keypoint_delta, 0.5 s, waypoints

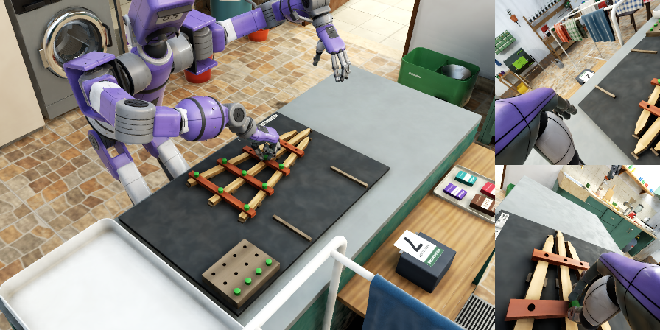R 54 958 1157, 5 100 3, 95 -6 31, 5, tips 15 36 124, 23 57 125, 5 55 125, -11 43 55. L 252 777 1363, 0 100 0, -54 0 84, 96, tips 15 12 123, 21 -106 124, 4 -106 125, -13 -107 122. Base. Camera 1007, 0 65 76, 100 0 0

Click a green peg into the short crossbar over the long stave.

R501499500493501498501501501t500497500i500502500m500502500r500500500 L500500499 B500500500
